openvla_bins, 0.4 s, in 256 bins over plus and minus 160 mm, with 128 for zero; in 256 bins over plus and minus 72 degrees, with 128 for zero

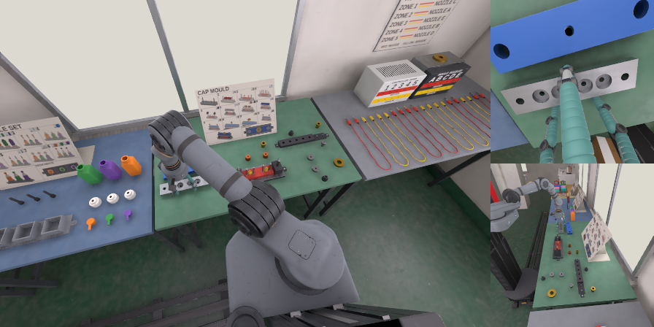R -293 112 968, 1 55 83, 71 -59 39, 82. Base. Head -8 57. Camera 893, 0 -55 -84

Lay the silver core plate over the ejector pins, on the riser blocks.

130 99 84 128 128 128 140 128 128 128 128 128
